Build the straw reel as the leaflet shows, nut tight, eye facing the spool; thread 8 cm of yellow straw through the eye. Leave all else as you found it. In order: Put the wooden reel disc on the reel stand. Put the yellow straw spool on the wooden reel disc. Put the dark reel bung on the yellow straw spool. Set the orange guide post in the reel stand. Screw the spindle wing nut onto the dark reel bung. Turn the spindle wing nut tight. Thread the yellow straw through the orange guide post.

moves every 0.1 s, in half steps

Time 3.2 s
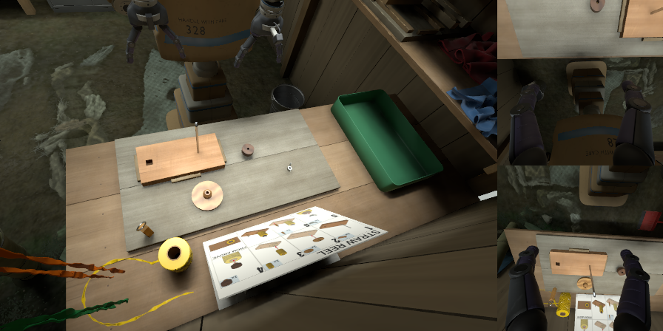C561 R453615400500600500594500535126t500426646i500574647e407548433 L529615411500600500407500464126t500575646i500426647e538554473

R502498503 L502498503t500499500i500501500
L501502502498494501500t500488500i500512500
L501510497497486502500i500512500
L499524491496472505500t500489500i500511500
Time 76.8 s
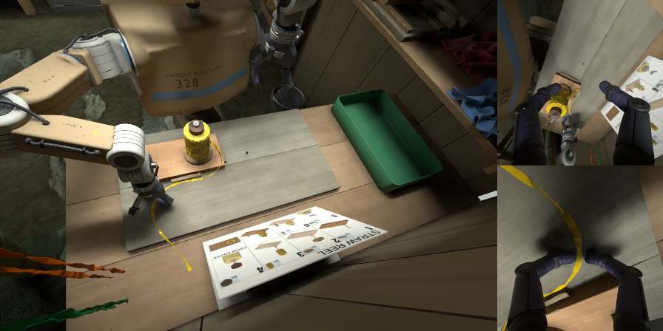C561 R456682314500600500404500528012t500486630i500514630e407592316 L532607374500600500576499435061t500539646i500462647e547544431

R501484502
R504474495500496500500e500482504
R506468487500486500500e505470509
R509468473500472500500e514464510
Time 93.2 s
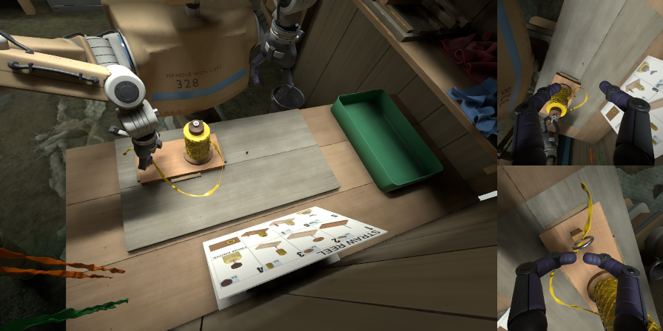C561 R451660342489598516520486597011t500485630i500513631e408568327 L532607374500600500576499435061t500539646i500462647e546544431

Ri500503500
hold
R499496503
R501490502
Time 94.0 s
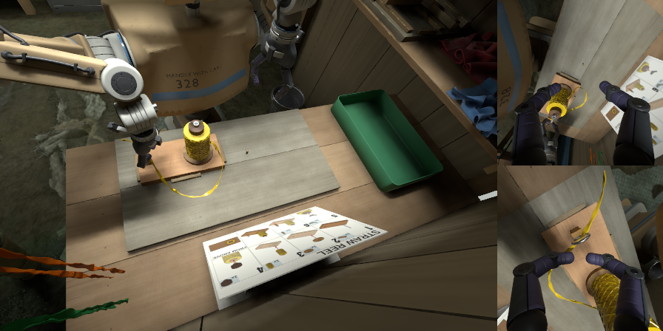C561 R452655342489598516520486597016t500484630i500516630e407566329 L532607374500600500576499435061t500539646i500462647e546544431

R507438484
R506426475
R506420468
R506416464e517458539
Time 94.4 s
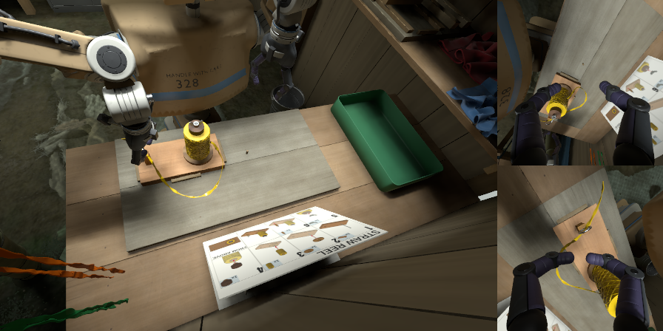C561 R453641337489598516520486597016t500484630i500516630e406560335 L532607374500600500576499435061t500539646i500462647e546544431

R506418464e529456543
R505420466e538452554
R505424466e547452558
R505440474e548464548
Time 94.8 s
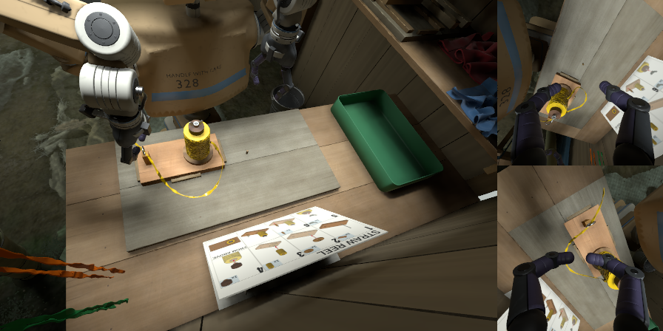C561 R454624329489598517520486597016t500484630i500516630e412551345 L532607374500600500576499435061t500539646i500462647e546544431

R504458483e541476536
R500480493e524488520
hold
R499498503500500500500
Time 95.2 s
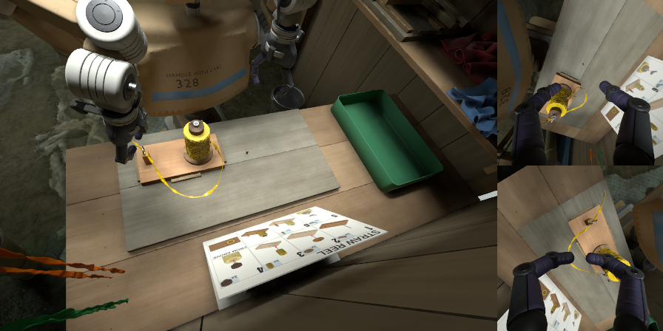C561 R454619326489598516520486597016t500484630i500516630e416547350 L533607374500600499576499435061t500539646i500462647e546544431

hold
hold
hold
hold
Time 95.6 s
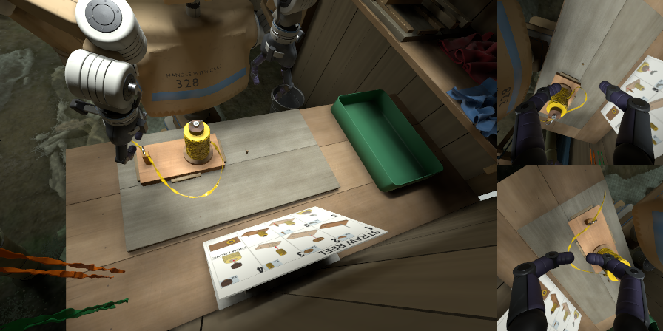C561 R454619326489598517520486597016t500484630i500516630e416547350 L532607374500600500576499435061t500539646i500462647e547544431

hold
hold
hold
hold
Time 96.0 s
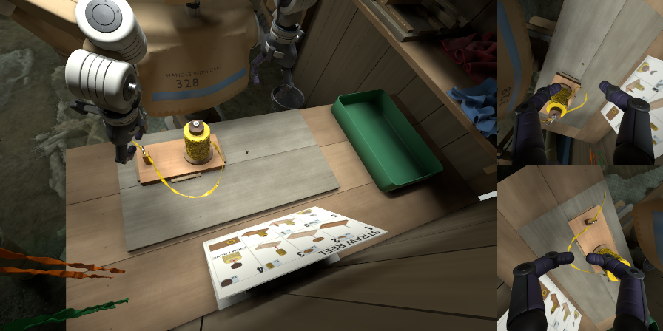C561 R454619326489598517520486597016t500484630i500516630e416547350 L532607374500600499576499435061t500539646i500462647e547544431

done
